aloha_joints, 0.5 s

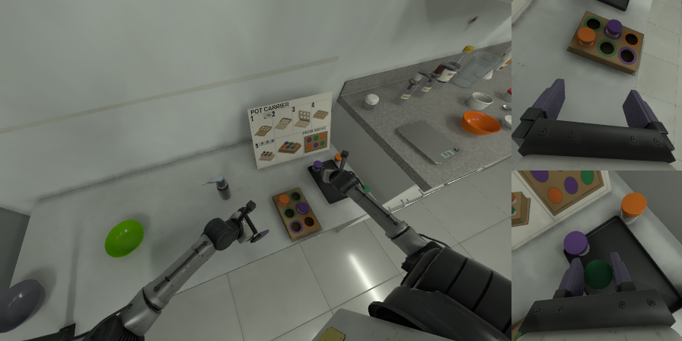R joints -24 36 17 105 6 -53 -131, 360 -584 68, 54 -47 -70, -66 -75 0, 43. L joints 45 12 -84 95 65 -41 156, 370 -163 110, -8 -76 -64, -99 10 0, 94. Torso joints 403. Base. Camera 215 -42 788, 42 -32 -85, -61 -79 0
[0.794, 0.217, -1.475, 1.650, 1.128, -0.715, 2.727, 1.00, -0.426, 0.628, 0.288, 1.836, 0.112, -0.928, -2.283, 0.45, 0.403, 0.000, 0.000, 0.000]

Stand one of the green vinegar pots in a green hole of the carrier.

[0.795, 0.219, -1.474, 1.652, 1.128, -0.716, 2.727, 1.00, -0.368, 0.555, 0.249, 2.061, -0.017, -1.243, -2.194, 0.39, 0.402, 0.000, 0.000, 0.000]
